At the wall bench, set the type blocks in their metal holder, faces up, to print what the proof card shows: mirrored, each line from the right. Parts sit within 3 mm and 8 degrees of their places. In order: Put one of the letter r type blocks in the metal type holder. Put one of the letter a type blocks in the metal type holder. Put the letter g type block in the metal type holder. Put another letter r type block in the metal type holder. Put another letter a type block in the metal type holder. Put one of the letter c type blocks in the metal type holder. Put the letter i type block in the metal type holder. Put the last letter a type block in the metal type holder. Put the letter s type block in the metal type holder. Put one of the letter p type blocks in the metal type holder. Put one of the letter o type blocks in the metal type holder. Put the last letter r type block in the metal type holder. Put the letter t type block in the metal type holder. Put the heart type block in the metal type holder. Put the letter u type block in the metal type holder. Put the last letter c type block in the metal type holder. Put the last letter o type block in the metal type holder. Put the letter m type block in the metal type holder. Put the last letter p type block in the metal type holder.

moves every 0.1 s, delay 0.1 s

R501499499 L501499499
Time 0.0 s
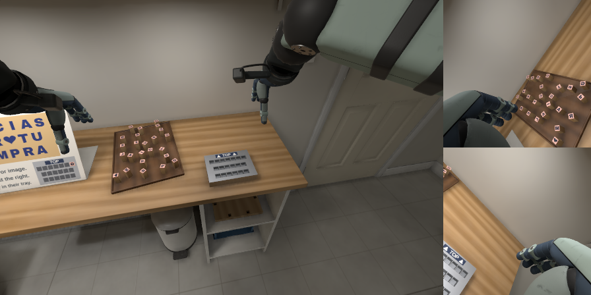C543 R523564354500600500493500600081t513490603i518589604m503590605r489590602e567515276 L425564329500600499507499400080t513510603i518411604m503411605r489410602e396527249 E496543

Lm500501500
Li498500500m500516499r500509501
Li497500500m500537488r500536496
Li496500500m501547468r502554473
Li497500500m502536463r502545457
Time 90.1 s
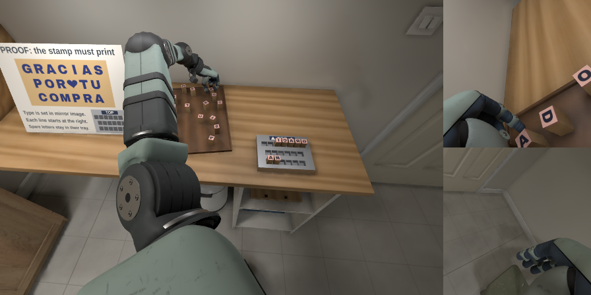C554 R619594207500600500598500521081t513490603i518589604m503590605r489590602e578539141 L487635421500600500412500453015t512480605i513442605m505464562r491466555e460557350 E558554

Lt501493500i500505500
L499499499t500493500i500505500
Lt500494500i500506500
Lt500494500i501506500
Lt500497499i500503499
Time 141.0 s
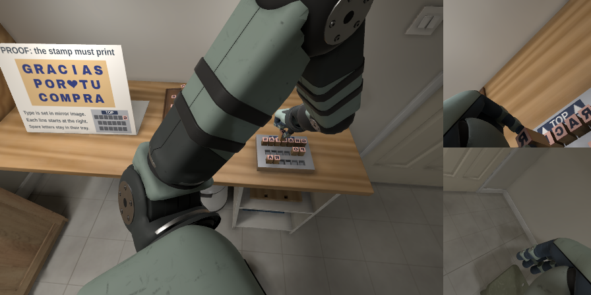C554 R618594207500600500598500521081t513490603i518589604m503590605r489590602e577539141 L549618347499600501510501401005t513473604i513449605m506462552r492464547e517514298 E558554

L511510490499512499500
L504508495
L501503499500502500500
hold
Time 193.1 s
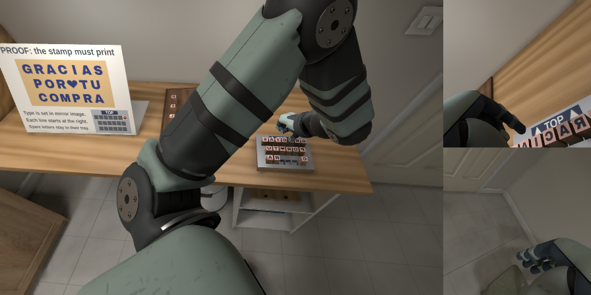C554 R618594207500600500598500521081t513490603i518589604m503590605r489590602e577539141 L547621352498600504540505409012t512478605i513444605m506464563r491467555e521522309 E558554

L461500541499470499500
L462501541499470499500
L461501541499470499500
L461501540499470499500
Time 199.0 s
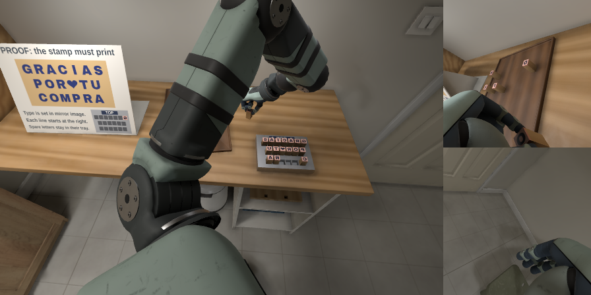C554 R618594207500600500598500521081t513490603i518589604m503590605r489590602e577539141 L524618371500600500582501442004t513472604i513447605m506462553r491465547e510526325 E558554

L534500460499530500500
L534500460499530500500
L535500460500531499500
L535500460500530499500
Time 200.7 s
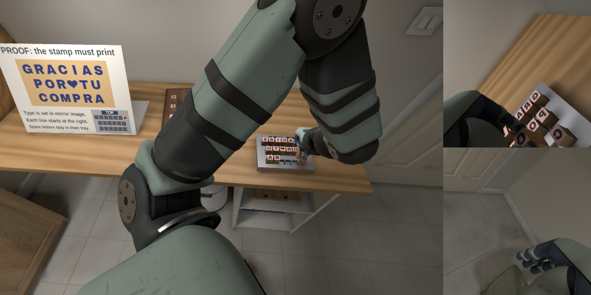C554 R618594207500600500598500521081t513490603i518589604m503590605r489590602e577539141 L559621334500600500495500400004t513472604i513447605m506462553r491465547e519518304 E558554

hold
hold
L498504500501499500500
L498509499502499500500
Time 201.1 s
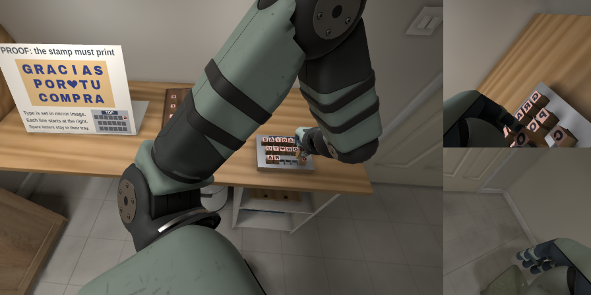C554 R618594207500600500598500521081t513490603i518589604m503590605r489590602e577539141 L559621335500600500495500400004t513472604i513447605m506462553r491465547e519518304 E558554

L499515499
L499518500
L499516501
L498512500
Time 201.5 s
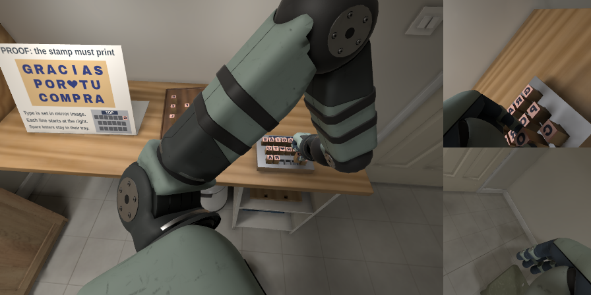C554 R618594207500600500598500521081t513490603i518589604m503590605r489590602e577539141 L558628335500600502496502400004t513472604i513447605m506462553r491465547e523522304 E558554

L498509500
L498507500
L499506500
L499505500
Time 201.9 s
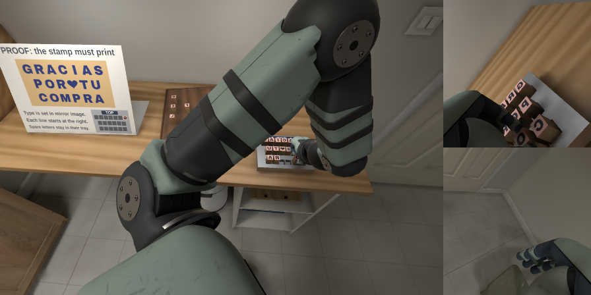C554 R618594207500600500598500521081t513490603i518589604m503590605r489590602e577539141 L558632334500600502496502400004t513472604i513447605m506462553r491465547e526525305 E558554

hold
hold
hold
Lt501494498i501506498
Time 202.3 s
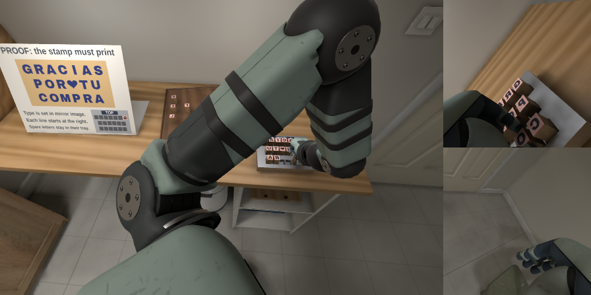C554 R618594207500600500598500521081t513490603i518589604m503590605r489590602e577539141 L558633334500600502496502400004t513472604i513447605m506462553r491465547e527526305 E558554

Lt500501500i500501500
L499500501i500499500
hold
Lt500500499i500499500
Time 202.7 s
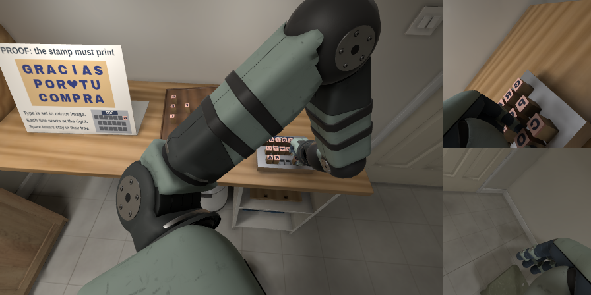C554 R618594207500600500598500521081t513490603i518589604m503590605r489590602e577539141 L559633334500600502496502400007t513474604i513446605m506462553r491465547e527526305 E558554

Lt500501500i500499500
Lt500502500i500498500
hold
Lt500501500i500499500
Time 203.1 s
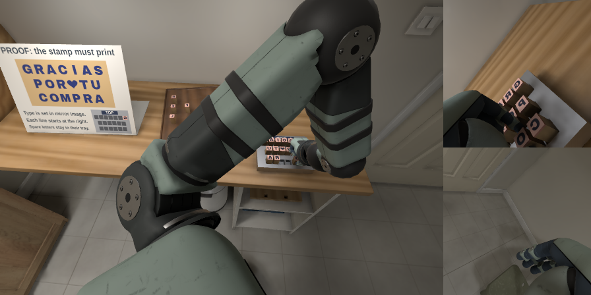C554 R618594207500600500598500521081t513490603i518589604m503590605r489590602e577539141 L559633334500600502496502400009t512475604i513445605m506462553r491465547e527526305 E558554

L499499501
L499495501
L498489501
L498483500t500501500m500501504r500501503
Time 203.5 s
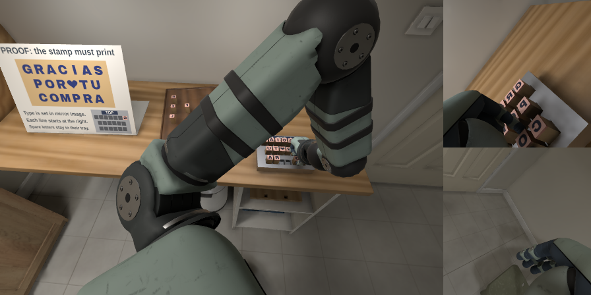C554 R618594207500600500598500521081t513490603i518589604m503590605r489590602e577539141 L558631335500600502496502400010t512475604i513444605m506462553r491465547e526525305 E558554

L498478500t500502500m500500505r500501504
L496477505500501500500m500500505r500500506
L492482513500503500500m500500502r500501505
L485489525500506500500m499500502r500501504
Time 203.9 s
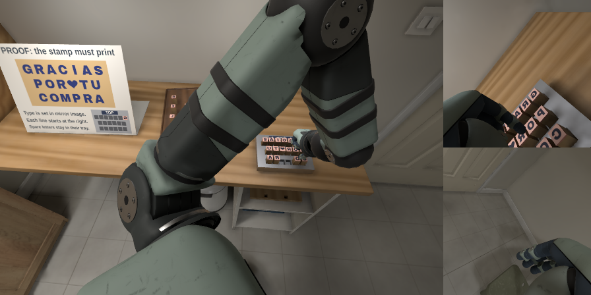C554 R618594207500600500598500521081t513490603i518589604m503590605r489590602e577539141 L558623336500600502495502400011t512477604i513444605m506463558r492465551e521520304 E558554

L479495537500509500500r500501503e472495530
L472498546500512500500m500500502
L466499553500514500500m500500502
L461499553500516500500
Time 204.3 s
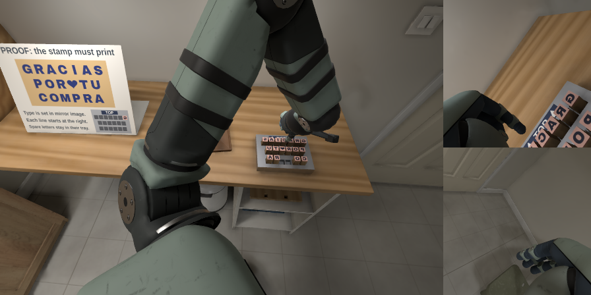C554 R618594207500600500598500521081t513490603i518589604m503590605r489590602e577539141 L547621355500600502478502402011t512477604i513444605m505463560r492466555e504517319 E558554

L457499550500518500500m500500502
L452499544500519501500
L446499537500519501500
L442500525500518501500m500500501e435505504
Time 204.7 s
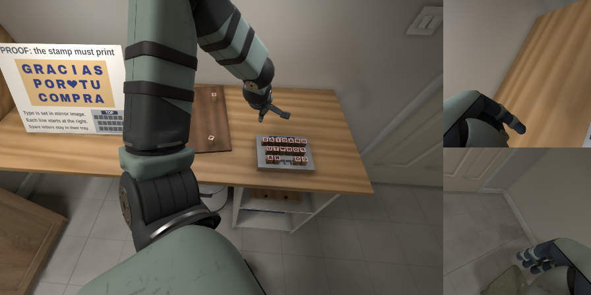C554 R618594207500600500598500521081t513490603i518589604m503590605r489590602e577539140 L530621371500600501457501410011t512477604i513444605m505463561r492466555e482519329 E558554

L439502512500517500500e462493488
L437502502500515501500e490483480
L436500494500512501500e502483481
L436501488500510500500e503489487
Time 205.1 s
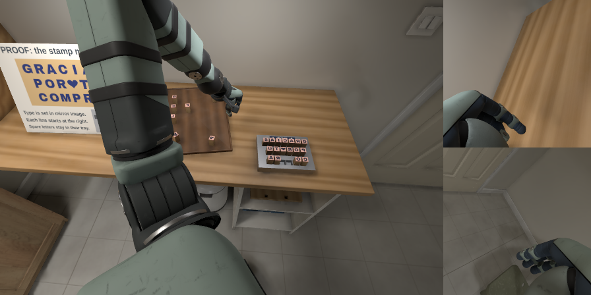C554 R619594207500600500598500521081t513490603i518589604m503590605r489590602e578539141 L502622375499600500436500423011t512477604i513444605m505463562r492466555e465515325 E558554

L436502483500509500500e503496495
L436504480500507500500e504502503
L437504478500506500500e504508511
L441506478500505500500e502515518
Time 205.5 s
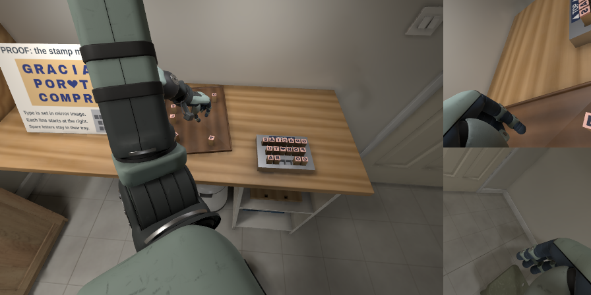C554 R619594207500600500598500521081t513490603i518589604m503590605r489590602e578539141 L479623368500600500428500430011t512477604i513444605m505463562r492466555e465514324 E558554

L448507479500504500500e499520522
L458509482499503500500e496523523
L470511487e492521519
L481511492500501500500e490515512
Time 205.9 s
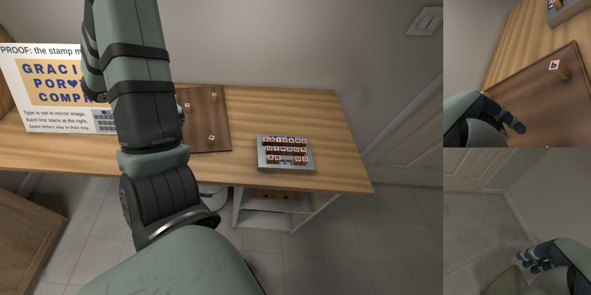C554 R619594207500600500598500521081t513490603i518589604m503590605r489590602e578539141 L459626360500600500425500434011t512477604i513444605m505463562r492466555e465521332 E558554

L491506495
hold
L500499499
hold
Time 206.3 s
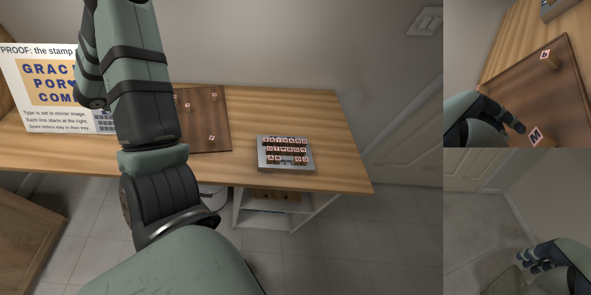C554 R619594207500600500598500521081t513490603i518589604m503590605r489590602e578539141 L456628358500600500424500435011t512477604i513444605m505463562r492466555e462526335 E558554

L502500501t501503500i500498500
L505502502e507503504
L506506502e509507508
L504511501e505512510
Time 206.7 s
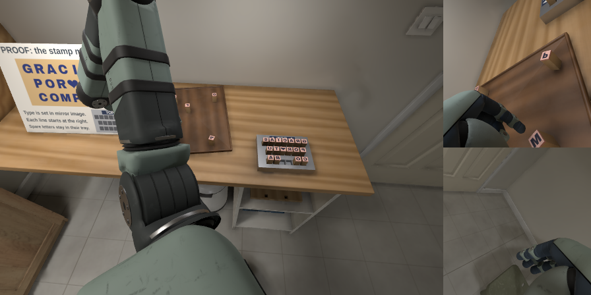C554 R619594207500600500598500521081t513490603i518589604m503590605r489590602e578539141 L458629359500600500424500435014t513480604i513442605m505463562r492466555e463526336 E558554

L501513500
L499512499
L499508499
L499504499
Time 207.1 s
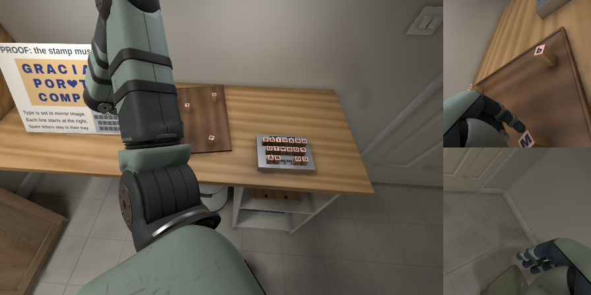C554 R619594207500600500598500521081t513490603i518589604m503590605r489590602e578539141 L458634359500600500424500435015t513480604i513442605m505463562r492466555e463530339 E558554

L500501499
hold
hold
hold
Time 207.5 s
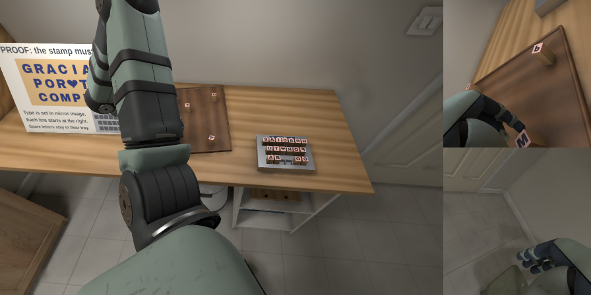C554 R619594207500600500598500521081t513490603i518589604m503590605r489590602e578539141 L458635359500600500424500435015t513480604i513442605m505463562r492466555e463531339 E558554

hold
L500499498
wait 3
Lt500498501i500502500
Lt500496500i500504500
hold
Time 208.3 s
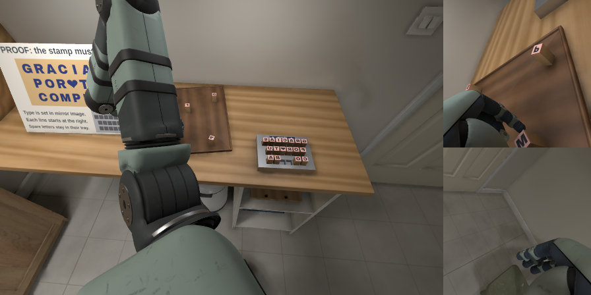C554 R619594207500600500598500521081t513490603i518589604m503590605r489590602e578539141 L459635359500600500424500435014t513479604i513443605m505463562r492466555e463531339 E558554

Lt500496500i500504500
Lt499497500i500504500
Li500504500
Lt499497500i500504500
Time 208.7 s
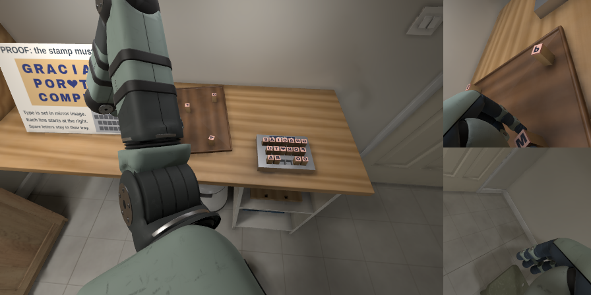C554 R619594207500600500598500521081t513490603i518589604m503590605r489590602e578539141 L459635359500600500424500435007t513475604i513447605m505463562r492466555e463531339 E558554

Lt500498499i500503499
Lt501492498i501507498m500500498r500500499
Lt502487496i502512495m500500497r500500497
Lt502487496
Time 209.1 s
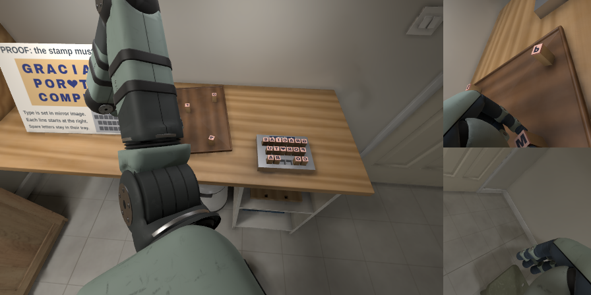C554 R619594207500600500598500521081t513490603i518589604m503590605r489590602e578539141 L459635359500600500424500435005t513474604i513449605m505463560r492466554e463531339 E558554

Lt501486496i502513495m500500497e491493494
Lt501486496i502512496r500500498e484489489
L499499499m500500497r500500498e483489487
Lr500500498e484491487
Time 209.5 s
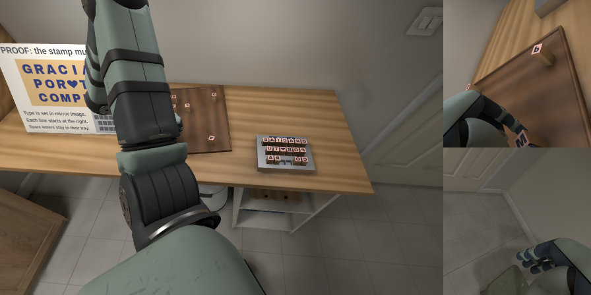C554 R619594207500600500598500521081t513490603i518589604m503590605r489590602e578539141 L459635359500600500424500435005t513473604i513449605m505463558r492466552e459529337 E558554

L499496499e488491488
L499489499i502513495m500500498r500500498e502490493
L499480499e518489497
L500470499e529488497
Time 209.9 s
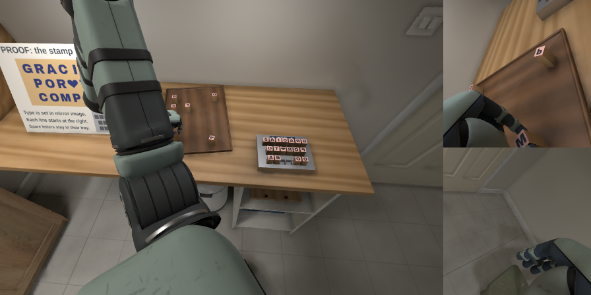C554 R619594207500600500598500521081t513490603i518589604m503590605r489590602e578539141 L459632359500600500424500435005t513473604i513449605m506463555r492466550e456525332 E558554

L503466500t502487496m500500498r500499498e532487496
L511470503500502500500e529487493
L522479507500503500500
L534489512500504500500
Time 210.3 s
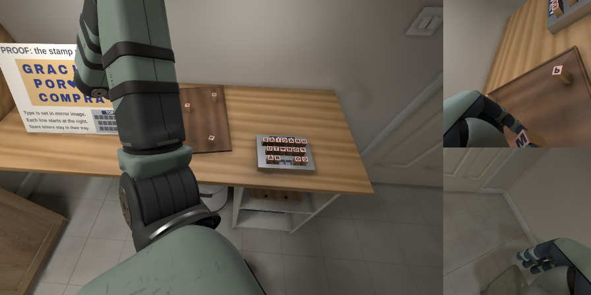C554 R619594207500600500598500521081t513490603i518589604m503590605r489590602e578539141 L461620360499600500423500436005t513473604i513449605m506463553r492466547e468520331 E558554

L545495517500505500500i502513496m500499499r500499500
L553498522500506499500
L557498525500505499500
L558498525500504500500
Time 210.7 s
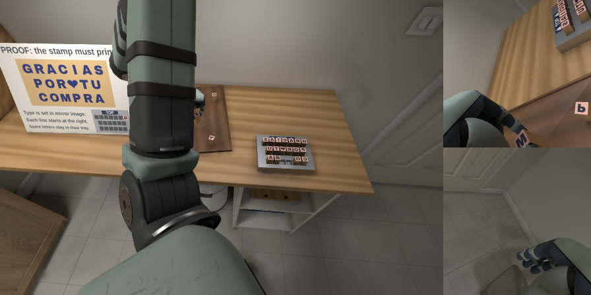C554 R619594207500600500598500521081t513490603i518589604m503590605r489590602e578539141 L481618369500600500419500442005t513473604i513449605m506462552r492465547e480517329 E558554

L558498525500503500500
L559498525
L559497524501499499500
L560498520501495499500
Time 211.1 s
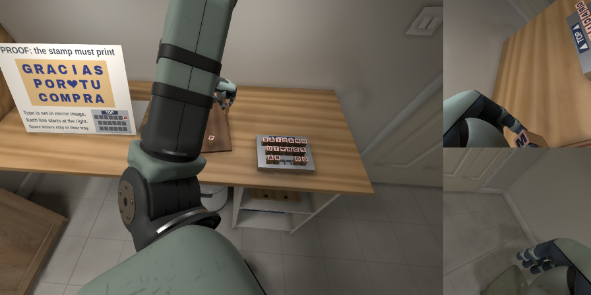C554 R619594207500600500598500521081t513490603i518589604m503590605r489590602e578539141 L509617381499600499417499444005t513473604i513449605m506462552r492465547e497520327 E558554

L560498513500491499500
L559499499500484500500
L555499484500479500500
L545500467500476500500
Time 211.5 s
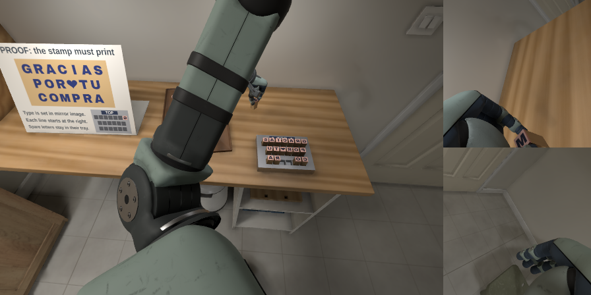C554 R619594207500600500598500521081t513490603i518589604m503590605r489590602e578539140 L531617383499600499428499431005t513473604i513449605m506462552r492465547e508522321 E558554

L535500455501474499500
L526501448501474499500e525493438
L521501445500475500500e508488447
L516501446500477500500e498488458
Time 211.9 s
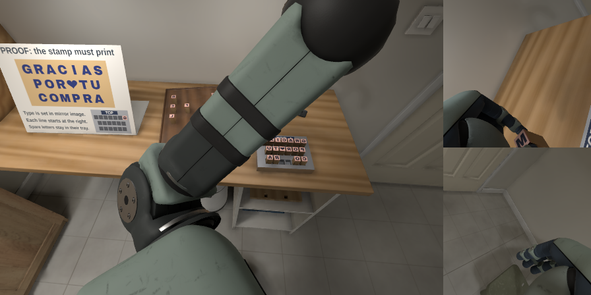C554 R618594207500600500598500521081t513490603i518589604m503590605r489590602e577539141 L545618365500600500457500410005t513473604i513449605m506462552r492465547e523520299 E558554

L509500465500485500500e498493474
L502500487
hold
hold
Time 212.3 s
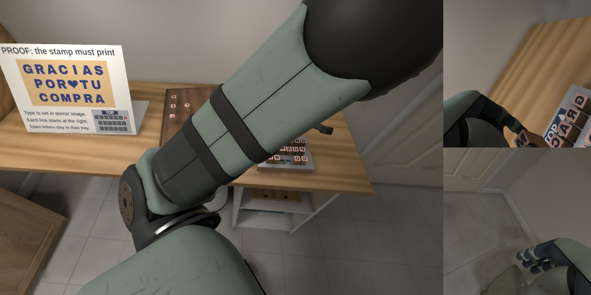C554 R618594207500600500598500521081t513490603i518589604m503590605r489590602e577539141 L549618353500600500473500404005t513473604i513449605m506462552r492465547e523516287 E558554

hold
hold
hold
Le495497508
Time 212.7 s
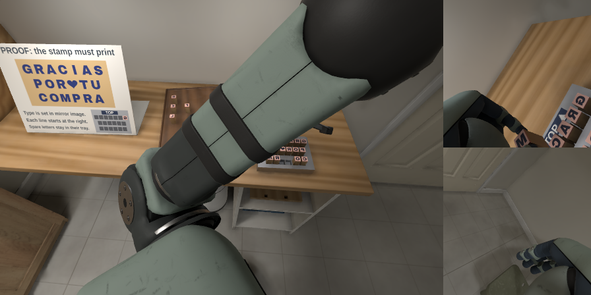C554 R618594207500600500598500521081t513490603i518589604m503590605r489590602e577539141 L549618353500600499473499404005t513473604i513449605m506462552r492465547e523516287 E558554

Le487493520
Le481491527
Le480493530
Le480495530
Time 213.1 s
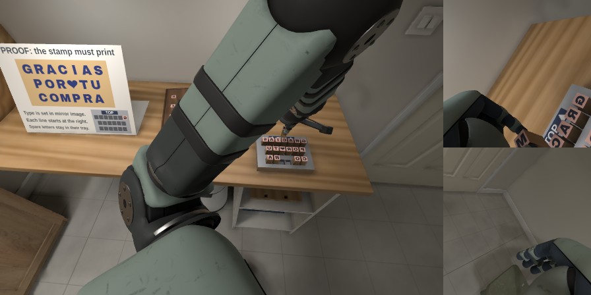C554 R618594207500600500598500521081t513490603i518589604m503590605r489590602e577539141 L549618353500600499473499404005t513473604i513449605m506462552r492465547e516513296 E558554

L499499500e481498531
L499500498500499500500e483501530
L503500483500493500500e496502512
L507502465501487500500e514503485
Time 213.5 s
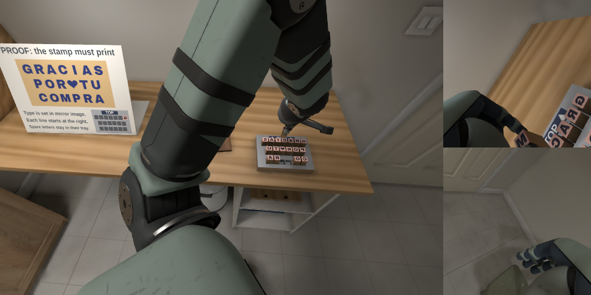C554 R618594207500600500598500521081t513490603i518589604m503590605r489590602e577539141 L549618352500600499474499403005t513473604i513449605m506462552r492465547e510512305 E558554

L509506457501485500500e526506470
L509510459500486500500
L505508474500491500500
L500504491
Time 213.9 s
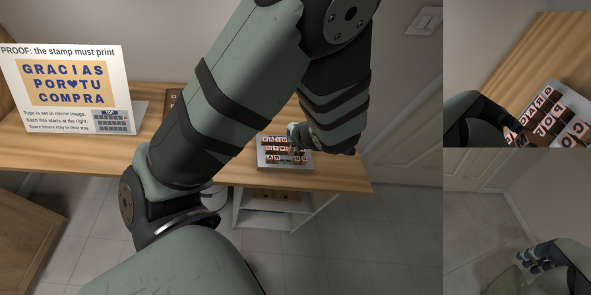C554 R618594207500600500598500521081t513490603i518589604m503590605r489590602e577539142 L553621336500600500494500400005t513473604i513449605m506462552r492465547e517514298 E558554

hold
hold
hold
hold
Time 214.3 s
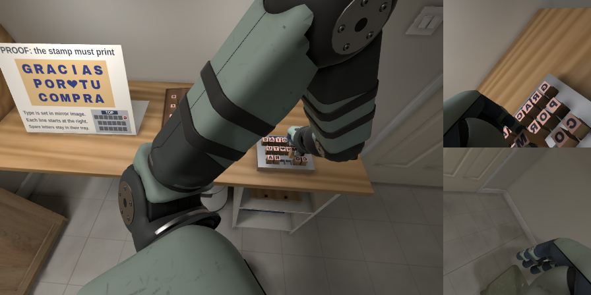C554 R618594207500600500598500521081t513490603i518589604m503590605r489590602e577539141 L553621335500600500495500400005t513473604i513449605m506462552r492465547e519515295 E558554

L500504498501500501500
L500509498502499501500
L499515499
L499517500
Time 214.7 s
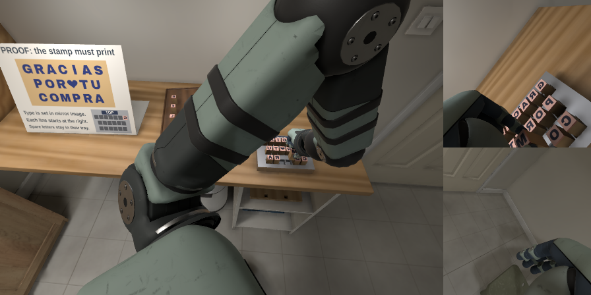C554 R618594207500600500598500521081t513490603i518589604m503590605r489590602e577539141 L554624335499600502496502400005t513473604i513449605m506462552r492465547e521516295 E558554

L499516501
L499512501
L499509500
L498508500
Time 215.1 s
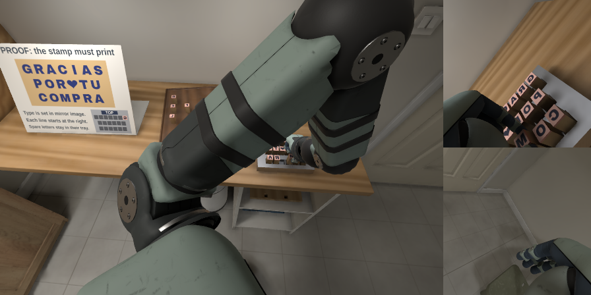C554 R618594207500600500598500521081t513490603i518589604m503590605r489590602e577539141 L554630335499600502496502400005t513473604i513449605m506462552r492465547e526521296 E558554

L498506500
L499505500
hold
hold
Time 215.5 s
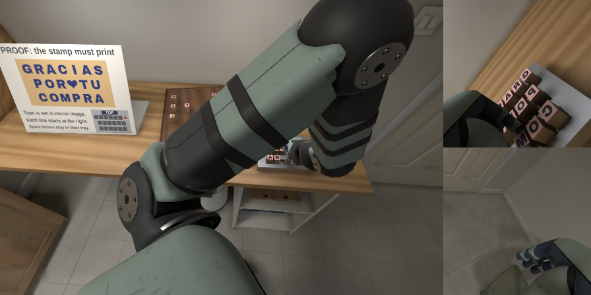C554 R618594207500600500598500521081t513490603i518589604m503590605r489590602e577539141 L554633335499600502496502400005t513473604i513449605m506462552r492465547e528523296 E558554

hold
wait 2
L498500501
hold
hold
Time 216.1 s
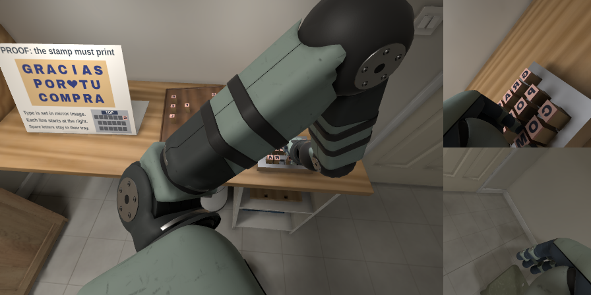C554 R618594207500600500598500521081t513490603i518589604m503590605r489590602e577539141 L554633335499600502496502400005t513473604i513449605m506462552r492465547e528523296 E558554

hold
Lt500494498i501507498
Lt499500500i500501500
Lt500501500i500499500
hold
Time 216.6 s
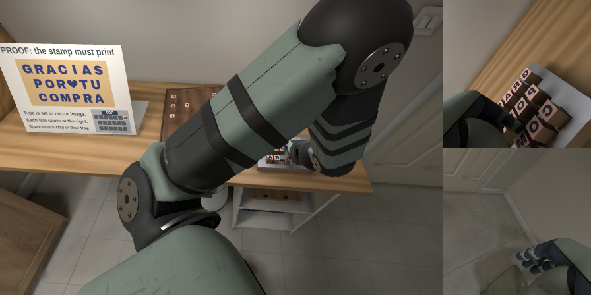C554 R618594207500600500598500521081t513490603i518589604m503590605r489590602e577539141 L554633335499600502496502400006t513474604i513449605m506462552r492465547e528523297 E558554

Lt501500500i500499500
Lt501501500i500499500
Lt500503500i499497500
Li500497500
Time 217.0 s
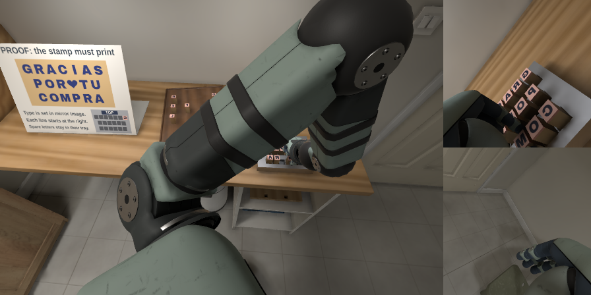C554 R618594207500600500598500521081t513490603i518589604m503590605r489590602e577539141 L554633335499600502496502400009t513476604i513447606m506462552r492465547e528523297 E558554

Lm500500502r500501502
Lm500500503r500501504
L499496501m500500505r500501505
L499490501m500501504r500501505
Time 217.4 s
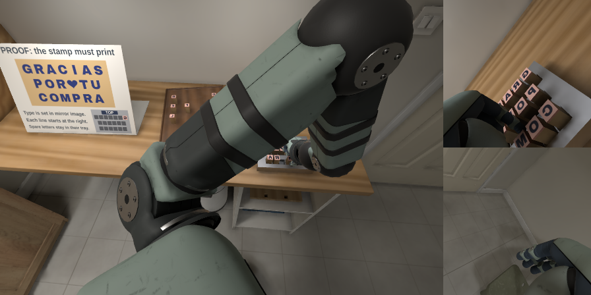C554 R618594207500600500598500521081t513490603i518589604m503590605r489590602e577539141 L554633335499600502496502400013t513478604i513444606m506462554r492466550e527523296 E558554

L498484500m500501506r500501504
L498478500m500501504r500500503
L495478501500498500500m500501503
L489483504500494500500m499500502
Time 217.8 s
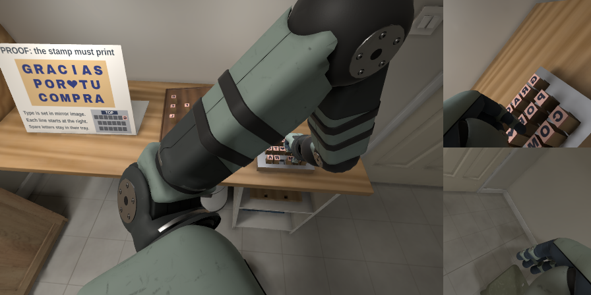C554 R618594207500600500598500521081t513490603i518589604m503590605r489590602e577539141 L553627335499600502496502400012t513478604i513444606m506463560r492466555e524519295 E558554

L479490508500488500500
L469496511499482500500
L460499514499477500500m500500501
L455500516500473500500
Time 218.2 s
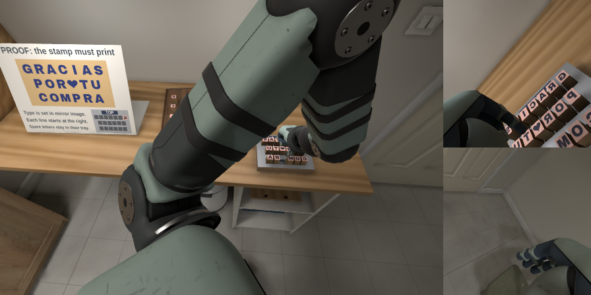C554 R618594207500600500598500521081t513490603i518589604m503590605r489590602e577539141 L546622338499600501512502401012t513478604i513444606m505463562r492466555e519515296 E558554

L452501517500472499500
L451502517500471499500
L452502517500471500500
L452502517499471500500
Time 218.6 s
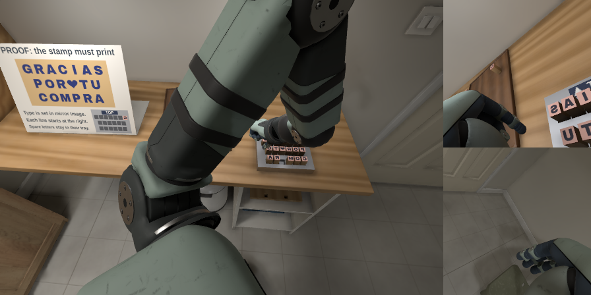C554 R618594207500600500598500521081t513490603i518589604m503590605r489590602e577539141 L527622344499600501550501413012t513478604i513444606m505464562r492466555e514514303 E558554

L452503517499472500500
L451504517500472500500
L454506516500473500500
L459507514500476499500
